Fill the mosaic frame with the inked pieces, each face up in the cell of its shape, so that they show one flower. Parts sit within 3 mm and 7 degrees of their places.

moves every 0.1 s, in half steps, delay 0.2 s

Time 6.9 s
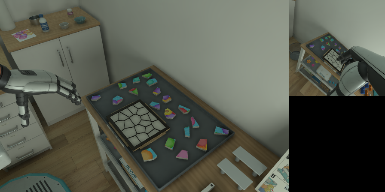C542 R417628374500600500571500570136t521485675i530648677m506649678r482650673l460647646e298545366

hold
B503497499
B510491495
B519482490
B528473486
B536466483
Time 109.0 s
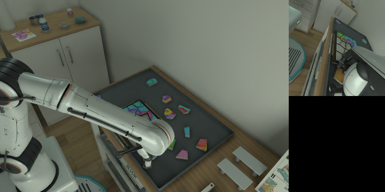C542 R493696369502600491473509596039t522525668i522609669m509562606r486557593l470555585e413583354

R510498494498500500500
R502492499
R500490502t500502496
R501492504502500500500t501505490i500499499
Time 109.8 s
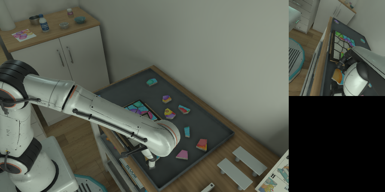C542 R497695370501600495473505596033t522530660i522607668m509562605r486557593l470555585e417585353

R511504513t500500499i500501501m500500501r500500501
R505500505502500499500t500502498i499500501m500500499r500500499l500500499
Rt500499500i500500499m500500501r500500501l500500501
Rt500501500i501497496m500500499r500500499l500501500
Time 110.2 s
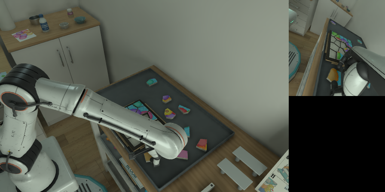C542 R500696373500600499473501596030t522531660i522604666m509562604r486557593l470555584e422587353

Rt500503500i501496497m500500496r500501496l500501497
R498500500t501505500i501495498r500500496l501501496
R498506500500502500500t500504499m500500495r500500496l501501496
R499514498500506500500t500496500i499504500m500500505r500500504l500499504
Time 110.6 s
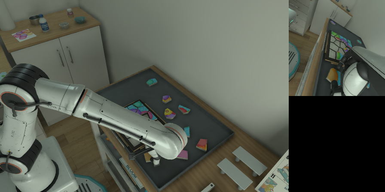C542 R500696373500600499473501596024t522534659i523598661m509562600r486557589l470556581e422587353

R499516498t500497499i500503500m500500505r500500504l500499503
R500514500500502500500t500496499i499504500m500500505r500500504l500499504
R500508500t500501498i500499499m500500499r500500499l501500499
R498504500t501503496i501498496m500500501r500500501l500500501
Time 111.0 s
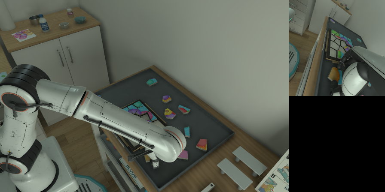C542 R500700373500600499476501597028t522532658i523602660m509562605r486557593l470555584e422588352

R498502500i500500499
Rt500499500i500502501
Rt500500501i500499501m500500498r500500499l501500499
Rt500501501i500497500m500500495r500500496l501501496
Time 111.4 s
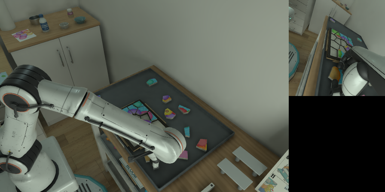C542 R500701373500600499476500597027t523534655i523602659m509562605r486557593l469555585e423588352

Rt500502500i500497499r500500496
Rt500502499m500500495r500500496l501501496
R498498500m500500496r500500496l500501497
R498496500m500500496r500501497l500501497
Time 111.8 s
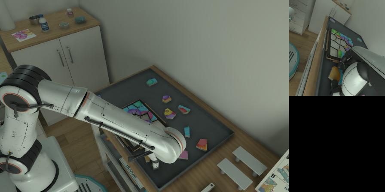C542 R500701373500600499476501597026t523533656i523600659m509562600r486557589l470556580e423588352

R498494500m500501498r500501498
R500488500t500503499i500497499m500501498r500502498l500500498
R500480500m500501497r499501497l500501498
R498470501500504500500t501504499i501496499m500501496r499501497l500501497
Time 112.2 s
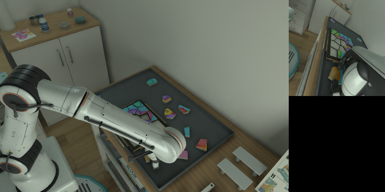C542 R501699373500600499476501597027t523534656i523600659m509563595r486559585l469557577e422588352

R495462503500508500500m500501496r500501497l500501497
R492460508500524500500r500501497
R487462513500542500500m500500498r500502497l500501498
R481462520500560500500
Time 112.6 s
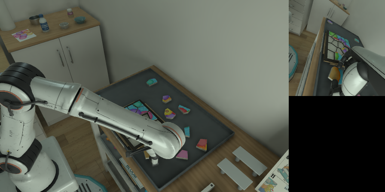C542 R500692374500600499485501599027t523534656i523600659m509564591r486560581l469559574e417585353

R477462525500576498500
R475466529500580498500
R475470527500578498500
R478478524500570498500
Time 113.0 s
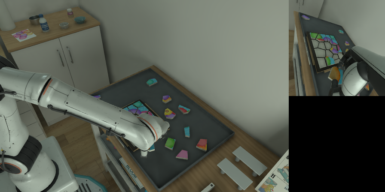C542 R496685379499600499536501593027t523534656i523600659m509564590r486561580l468560572e395579356

R480482522501562496500
R483488519499554498500
R486490517499548498500m500500499
R488494516499544498500
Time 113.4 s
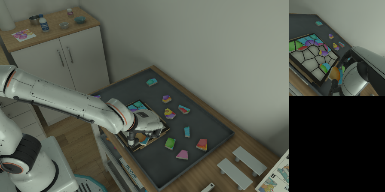C542 R492681384499600500576501566027t523534656i523600659m509564590r486561580l468560572e375578357

R489494514500538498500
R491496512500536498500
R491498512498534500500
R491498512498532500500
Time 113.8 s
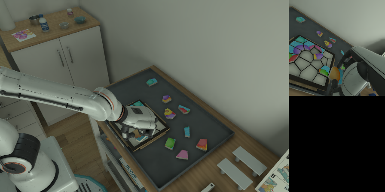C542 R489680387500600500593500536027t523534656i523600659m509564589r486561580l468560572e365580355

R491498512500532500500
R491500512500534500500
R491502512500534500500
R489502512500536500500t501506497i501495496
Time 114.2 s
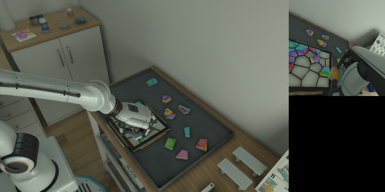C542 R488680390500600500599500515027t523534656i524600659m509564589r486561580l468560572e363580351

R489504512500540502500
R490504514498542501500
R488508518498550500500
R485512519500560500500
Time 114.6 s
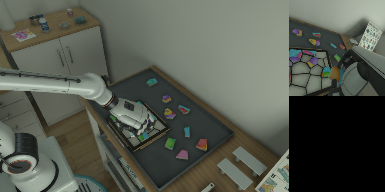C542 R485681393500600500599500486027t524534655i524600657m509564589r486561580l468560572e365580348

R482518523500570500500
R479526526500578502500
R479532530499584504500
R479536530499584504500
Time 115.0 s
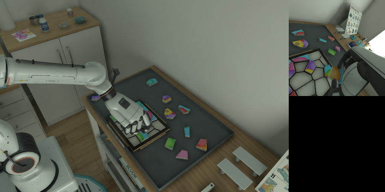C542 R482684397501600501580499440027t524534655i524600657m509564589r486561580l468560572e378578353

R480538524499572504500
R484538517499554504500
R487532509499534504500
R493520504501516504500
